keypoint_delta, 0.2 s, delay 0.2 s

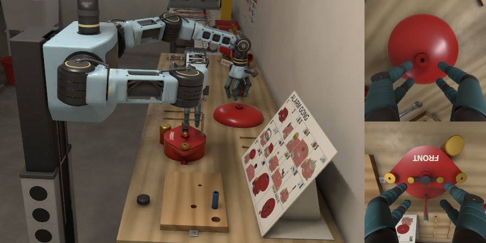R 56 601 1346, -1 100 0, 1 0 100, 67, tips 18 -41 132, 19 43 132, -19 37 131, -19 -37 131. L 258 630 1678, 0 100 0, -72 0 -70, 45, tips 19 30 131, 19 -30 131, -19 -30 131, -19 30 131. Base. Camera 733, 2 41 91, 100 -4 0

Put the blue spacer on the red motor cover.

R514430435496499508506499492t500502499i500496499m500501500r500499500 L499500500501500500501500500t500500500i500500500m500500500r500500500 B500500500
